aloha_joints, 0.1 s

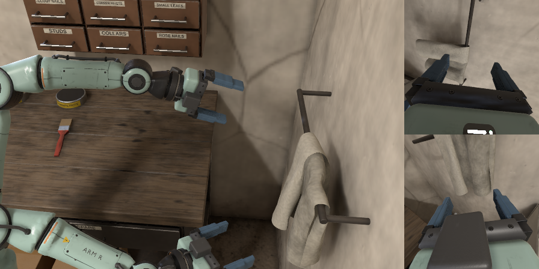R joints -78 80 -70 97 -12 -44 59, 539 222 1035, 81 57 -17, 58 -82 0, 94. L joints 105 15 95 89 -24 15 -104, 508 468 1247, 93 13 -34, 35 0 94, 94. Torso joints 341. Camera 514 -284 1766, -7 77 -64, 100 9 0
[1.838, 0.266, 1.656, 1.559, -0.413, 0.258, -1.814, 1.00, -1.367, 1.404, -1.227, 1.693, -0.216, -0.771, 1.035, 1.00, 0.341]

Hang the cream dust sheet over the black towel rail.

[1.833, 0.265, 1.651, 1.557, -0.413, 0.258, -1.813, 1.00, -1.414, 1.363, -1.239, 1.790, -0.231, -0.808, 1.023, 1.00, 0.341]
